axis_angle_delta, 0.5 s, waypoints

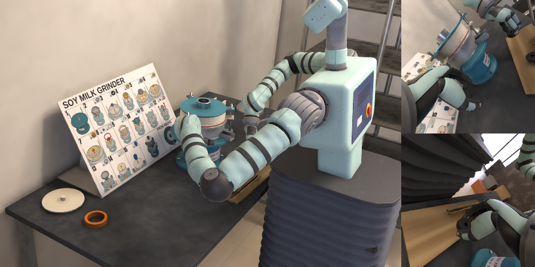R 321 -43 75, 1 0 -100, -42 91 0, 24, tips 13 20 104, 20 57 105, 5 58 105. L 443 193 148, 6 -10 -99, -51 85 -12, 43, tips 13 -11 105, 20 -67 105, 6 -67 105. Base. Camera -315 1410 978, 45 -76 -46, -85 -53 5

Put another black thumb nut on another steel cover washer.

right position: 5.9 -9.5 1.8; rotation: -0.63 0.74 0.23 0.2; gripper: 0.9; thumb: 0.1 1.6 -0.4; index: -0.2 -0.9 -0.2; middle: 0.0 -0.9 -0.3
left position: -9.4 -4.7 -6.1; rotation: 0.22 0.11 -0.97 16.9; gripper: 4.3; thumb: 0.0 0.0 0.0; index: 0.0 0.0 0.0; middle: 0.0 0.0 0.0
base: 0.0 0.0 0.0
